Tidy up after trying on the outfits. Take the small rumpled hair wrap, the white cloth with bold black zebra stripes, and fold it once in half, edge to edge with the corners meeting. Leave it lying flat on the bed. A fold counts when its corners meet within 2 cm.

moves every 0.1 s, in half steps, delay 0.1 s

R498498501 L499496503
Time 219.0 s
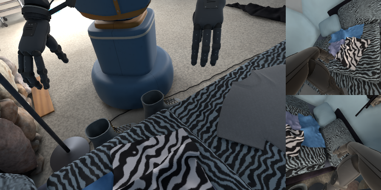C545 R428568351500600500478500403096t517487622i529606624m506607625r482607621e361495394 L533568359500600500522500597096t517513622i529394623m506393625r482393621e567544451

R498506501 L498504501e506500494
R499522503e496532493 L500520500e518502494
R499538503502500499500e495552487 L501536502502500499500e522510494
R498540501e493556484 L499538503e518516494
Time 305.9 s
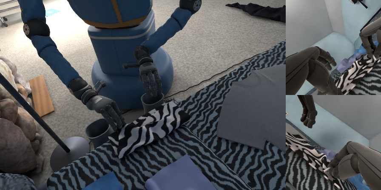C545 R466625343548576455556434449000t516538624i524551625m506552625r487547621e384564422 L495616368516567427486574566069t513509623i526423624m506425625r485424621e545566453

R491470485502494503500
R490474483502492503500
R488476479502492503500
R488478477504492502500
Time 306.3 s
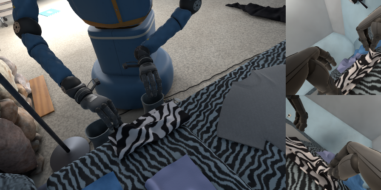C545 R464619339549577459560437451000t516538624i524551625m506552625r487547621e379559416 L495616368516567427486574566069t513509623i526423624m506425625r485424621e545566453

R490478480504492502500
R490480480502492503500
R492486486
hold
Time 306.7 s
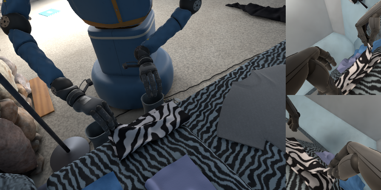C545 R461615334549580464564440453000t516538624i524551625m506552625r487547621e377551407 L495616368516567427486574566069t513509623i526423624m506425625r485424621e545566453

hold
hold
hold
R508488498502502503500 L491502493498498501500t504494501i500501500m500499500r500499500
R516480493503502505500 L484506484498496501500t504489501
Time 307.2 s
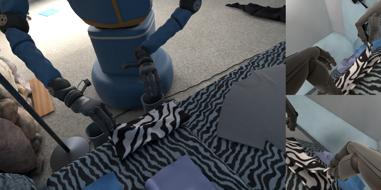C545 R461615333548580465565440453000t516538624i524551625m506552625r487547621e377551407 L495617368516567427486574566068t513508623i526423624m506425625r485424621e545566453

R520476490503502505500 L480508482500494500500t503487500
R520476490506504506500 L480508482t501489500
R522478489506504506500 L479508480500496500500t500489500
R523482488503504505500 L479508480500494500500t500488500
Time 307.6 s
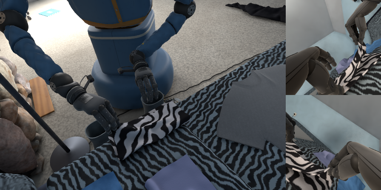C545 R466610331544583467566445449000t516538624i524551625m506552625r487547621e378549405 L491619363518567428484574565053t517493624i526424624m506424625r485424621e539569450

R524484490503504505500 L477508481t500493500i500505500m500503499
R522486489504504507500 L478508483500496500500t500499500i500500501m500500499
R522486489504504507500 L481506483500496500500t500497500i500501500m500500499
R518488491503504505500 L481504483500496500500i500498500m500499500
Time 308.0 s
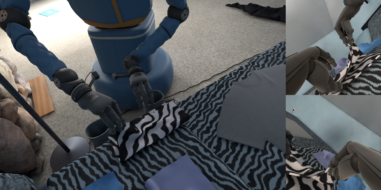C545 R471608328538587468567450445000t516538624i524551625m506552625r487547621e384546402 L485622358521567428481575564044t517485624i526425625m506425624r485424621e530573446

R511492496 L489502490
Lt500499500
R501496502
R502496503500500500500 L499498503
L498498501
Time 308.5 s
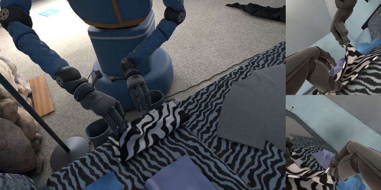C545 R473607327537587469567451444000t516538624i524551625m506552625r487547621e386546401 L484622357522567429480574564042t517483624i526424625m506424624r485424621e528573445

R499496503 L493500492500498500500
L487500482500494500500
L484500477500492500500
L485500474500490500500
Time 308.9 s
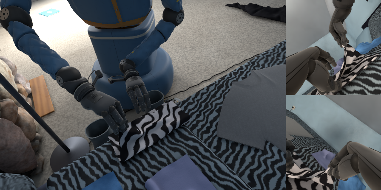C545 R473607327537587469567451444000t516538624i524551625m506552625r487547621e386546401 L483623355523567429479574563042t517483624i526424625m506424624r485424621e525574444

L491500473500490500500
L498500473500490500500
L505500474500490500500
L509500472500490500500
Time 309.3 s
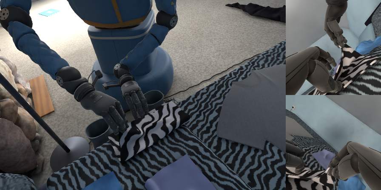C545 R473607327537587469567451444000t516538624i524551625m506552625r487547621e386546401 L481624349529567431474574562042t517483624i526424625m506424624r485424621e518575439

L512498474500490500500
L513496476500490500500
L517496478500492500500
L519496482500492500500
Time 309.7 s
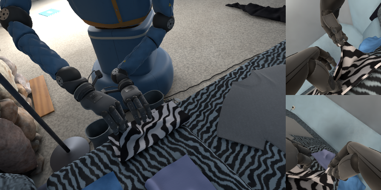C545 R473607327537587469567451444000t516538624i524551625m506552625r487547621e386546401 L484624342534567434469574559042t517483624i526424625m506424624r485424621e514575434

L513496490
hold
hold
hold
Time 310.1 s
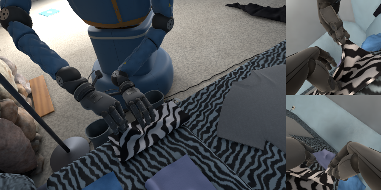C545 R473607327537587469567451444000t516538624i524551625m506552625r487547621e386546401 L486624340536567435467574558042t517483624i526424625m506424624r485424621e514575433

L513498506500494500500
L523498512500488500500
L525498515500486500500
L526498517500486500500
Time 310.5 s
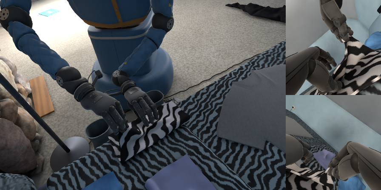C545 R473607327537587469567451444000t516538624i524551625m506552625r487547621e386546401 L491624342541567438463574556042t517483624i526424625m506424624r485424621e514576435

L526498517500488500500
L526496517499490498500
L526496517499492498500
L526496517500492500500e514500503
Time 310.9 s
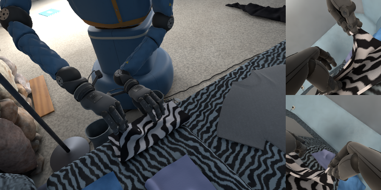C545 R473607327537587469567451444000t516538624i524551625m506552625r487547621e386546401 L497624346546567441459574553042t517483624i526424625m506424624r485424621e515575437

L525496518500494500500
L521498516500494500500
L513498511
hold
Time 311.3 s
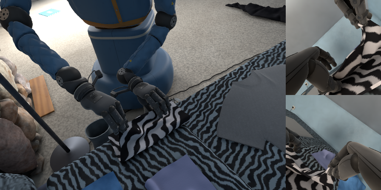C545 R473607327537587469567451444000t516538624i524551625m506552625r487547621e386546401 L501624349548567443457574551042t517483624i526424625m506424624r485424621e518575439

hold
hold
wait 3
L510496508
L521496516
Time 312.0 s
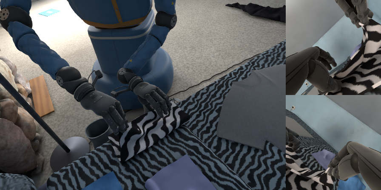C545 R473607327537587469567451444000t516538624i524551625m506552625r487547621e386546401 L502624350548567443457574551042t517483624i526424625m506424624r485424621e518575440

L526498517
L525498518
L526496520
L526496520e527494507
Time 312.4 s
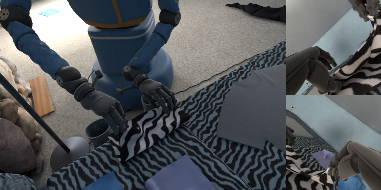C545 R473607327537587469567451444000t516538624i524551625m506552625r487547621e386546401 L508624354548567443457574551042t517483624i526424625m506424624r485424621e524574444

L525496518500502500500e533494504
L526498520500504500500
L526498520499506498500
L521496516499508498500
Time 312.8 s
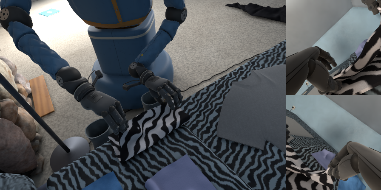C545 R473607327537587469567451444000t516538624i524551625m506552625r487547621e386546401 L513624357547567442458574552042t517483624i526424625m506424624r485424621e529573446

L511496510
L505496504
hold
hold
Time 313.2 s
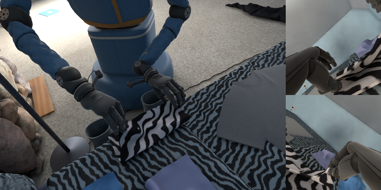C545 R473607327537587469567451444000t516538624i524551625m506552625r487547621e386546401 L515624359545567441460574553042t517483624i526424625m506424624r485424621e534572448

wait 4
L498498501t500499500i500501500r500501500
L498500504t500495500i500505500m500504500r500505500
L496500505
Lt500495500i500505500m500504500r500505500
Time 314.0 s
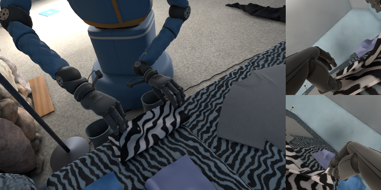C545 R473607327537587469567451444000t516538624i524551625m506552625r487547621e386546401 L515624359545567441460574553037t517480624i526427625m506426624r485427621e533572448

L498498504t500495500i500505500m500504500r500505500
L498500504t500495500i500505500m500504500r500505500
L498500504t500495500i499505500m500504500r500505500
L498500504t500495500i499505500m500504500r500505500
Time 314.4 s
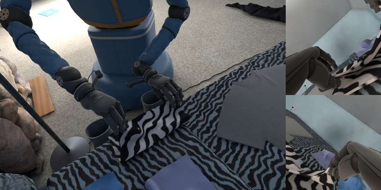C545 R473607327537587469567451444000t516538624i524551625m506552625r487547621e386546401 L514625360545567441460574553025t517474624i525434625m506431624r486433621e533572448

L499500505t500495500i499505500m500504501r500505500
L498500504t500495500i499506500m500504501r500505500
L498500504t500495500i499506500m500505500r500506500
L498498504t500495500i499506500m500506500r500506500
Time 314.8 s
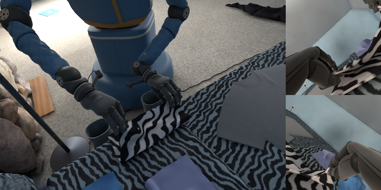C545 R473607327537587469567451444000t516538624i524551625m506552625r487547621e386546401 L514625361545567441460574553012t517467624i525441625m506437625r486440621e532572448

L498498504t500495500i499506500m500506500r501506500
L498500504t500494500i499506500m500506500r501506500
Lt500494499i499507499m500506499r501506500
Lt500493499i499507498m500506499r501506500
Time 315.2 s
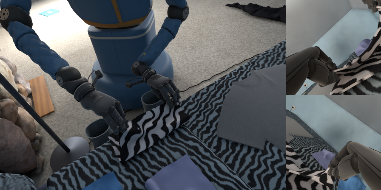C545 R473607327537587469567451444000t516538624i524551625m506552625r487547621e386546401 L513626361545567441460574553003t517464625i524445626m506444625r487447621e532572448

Lt500496499i500505499m500506500
Lm500506500r500503499
Lt500495498m500502499
Lt502481494i499511496m500504497
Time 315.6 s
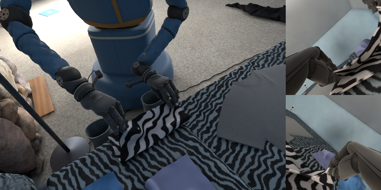C545 R473607327537587469567451444000t516538624i524551625m506552625r487547621e386546401 L513626361545567441460574553001t516466625i524448625m506448625r487453621e532572448

Lt504469488i499518493m500507495
Lt505460481i498523489m500510494
hold
hold
hold
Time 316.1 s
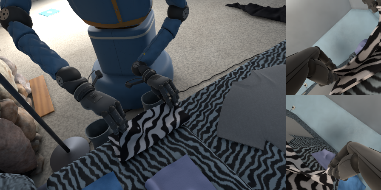C545 R473607327537587469567451444000t516538624i524551625m506552625r487547621e386546401 L513626361545567441460574553000t515462624i524447626m506448625r487453621e532572448

Lt506464482
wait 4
R490504506499498498500 L499494503
R478512511497496495500
R475518513496496493500 L498494504
R476520514497496495500 L498492504
